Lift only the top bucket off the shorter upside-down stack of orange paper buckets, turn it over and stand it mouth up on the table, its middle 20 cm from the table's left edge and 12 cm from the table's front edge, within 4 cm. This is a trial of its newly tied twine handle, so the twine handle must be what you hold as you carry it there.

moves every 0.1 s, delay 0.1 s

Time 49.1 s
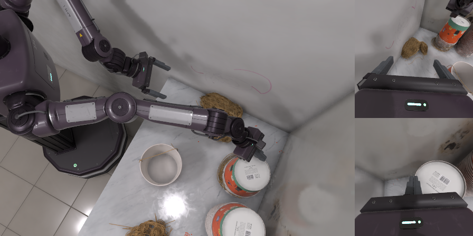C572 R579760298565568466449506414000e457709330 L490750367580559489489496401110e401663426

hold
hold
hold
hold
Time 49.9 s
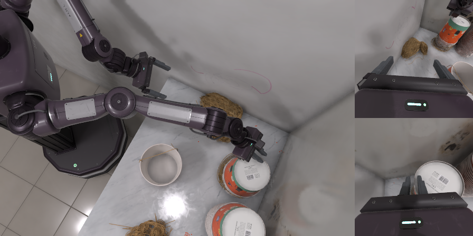C572 R578757298565568467450506414018e456707333 L491750367580559489489496401110e401663426

R479481502499496501500
R485486501e496500512
R494495500500500500500e501511500
R498501500e504516494
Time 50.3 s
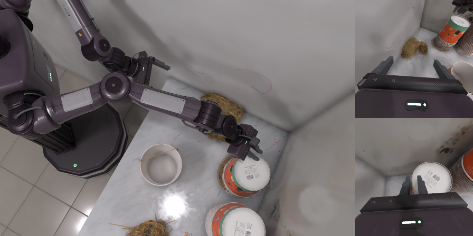C572 R572751298566568468453505412018e453706341 L490750368580559489489496401110e401663426

Re504514492
Re503512493
Re503514492
hold
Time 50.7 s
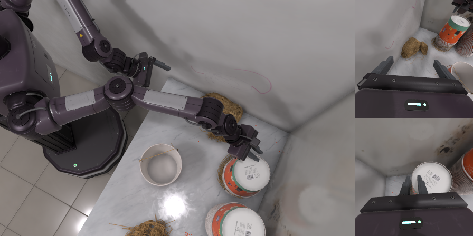C572 R572752298566568468453505412018e454712340 L490750367580559489489496401110e401663426

Re503512491
Re503514490
R497501500500500500503e502513492
R488501498500498500500e497517507
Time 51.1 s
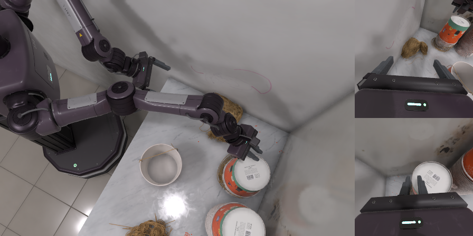C572 R572752298566568468453505412018e455718338 L490750367580559489489496401110e401663426

R473501496499495501500e492526519
R465500497499493501504e490528520
R471500498499494501500e492522512
R487499499
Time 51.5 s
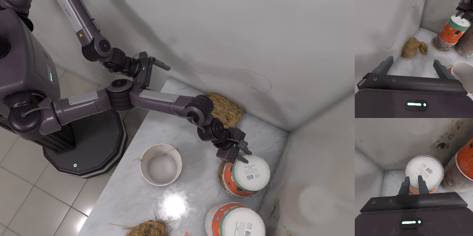C572 R560752297567569473460503408022e450730347 L490750368580559489489496401110e401663426

R497500499
hold
hold
hold
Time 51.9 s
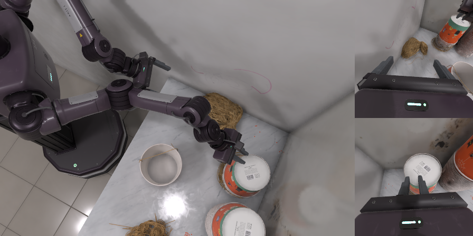C572 R560753296567569473461503408022e450730347 L491750367580559489489496401110e402663426

hold
hold
hold
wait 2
R498498500500500500503 L499504505499500495500
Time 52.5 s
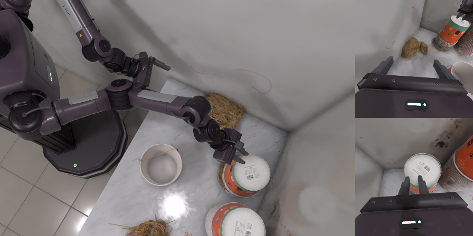C572 R560753296567569473461503408022e450730347 L490750367580559489489496401110e402663426

L499510509499500490500e510511505
L499513511499501487500e515518510
R498499501500499500500 L500513512499501485500e517521512
R490499500500498500503 L500514513499501485500e517523511
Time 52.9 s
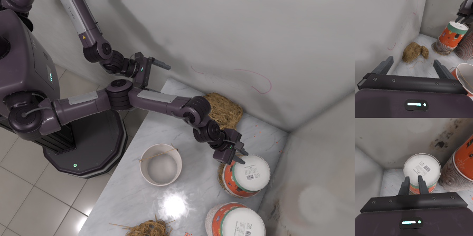C572 R559753296567569474462503408025e450730347 L491756372590542487487497401110e407669429

R481501498500496501500 L499514512499501485500e516523510
R504499503500500500500 L500500503500500499500
hold
R504498501
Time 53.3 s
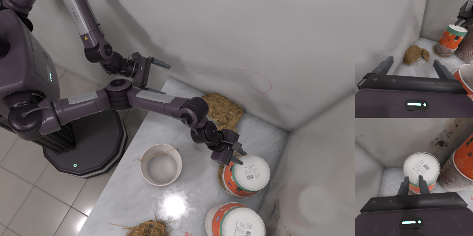C572 R560753297567570475462503408025e450730347 L491756372590541487487497401110e407670430

hold
R499498501
hold
Le496494488
Le491488478
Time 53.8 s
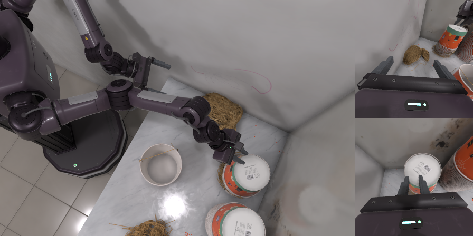C572 R560753296567570475462503408025e450730347 L491756372590541487487497401110e406669427

Le493491482
hold
L499499501
hold
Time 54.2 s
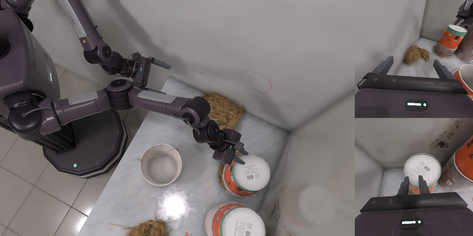C572 R560753296567569475462503408025e450730347 L491756372590541487487497401110e404666423

R498499501
hold
R497499499
R492499496499496500500
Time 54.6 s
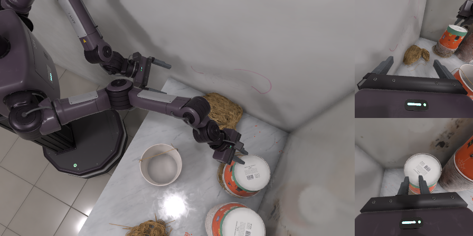C572 R560753296567569475462503408025e450730347 L491756372590541487487497401110e404666423

R487500492499491501500
R483501489500487502500
R480501486500485503500
R478501485499484502500
